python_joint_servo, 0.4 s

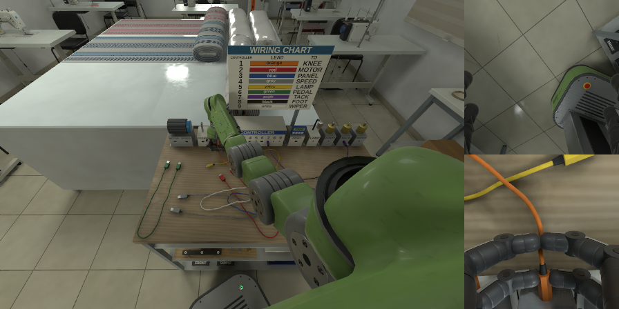R joints 9 51 6 38 140 121 71, 667 -286 31, -4 3 -100, 53 85 0, 0, tips 18 -7 131, 18 6 132, -18 13 129, -18 -10 129. L joints 54 -20 59 74 61 -149 119, 300 499 26, 0 0 -100, 38 -93 0, 126, tips 18 74 147, 18 -74 147, -18 -74 147, -18 74 147. Torso joints 720. Base. Head -30 50. Camera 103 -39 712, 56 -32 -77, -50 -87 0
right.servo_j([0.159, 0.897, 0.108, 0.662, 2.441, 2.110, 1.246])
right.gripper.move(0.000)
right.move_thumb(0.018, -0.007, 0.131)
right.move_index(0.018, 0.006, 0.132)
right.move_middle(-0.018, 0.013, 0.129)
right.move_ring(-0.018, -0.010, 0.129)
left.servo_j([0.948, -0.351, 1.037, 1.292, 1.068, -2.606, 2.080])
left.gripper.move(0.126)
left.move_thumb(0.018, 0.074, 0.147)
left.move_index(0.018, -0.074, 0.147)
left.move_middle(-0.018, -0.074, 0.147)
left.move_ring(-0.018, 0.074, 0.147)
torso.move(0.720)
base.move(0.000, 0.000, 0.000)
head.move(-0.524, 0.868)

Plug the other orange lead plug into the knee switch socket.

right.servo_j([0.158, 0.891, 0.111, 0.668, 2.440, 2.112, 1.249])
right.gripper.move(0.026)
right.move_thumb(0.018, -0.021, 0.131)
right.move_index(0.018, 0.022, 0.130)
right.move_middle(-0.018, 0.022, 0.130)
right.move_ring(-0.018, -0.021, 0.131)
left.servo_j([0.945, -0.349, 1.036, 1.290, 1.066, -2.605, 2.081])
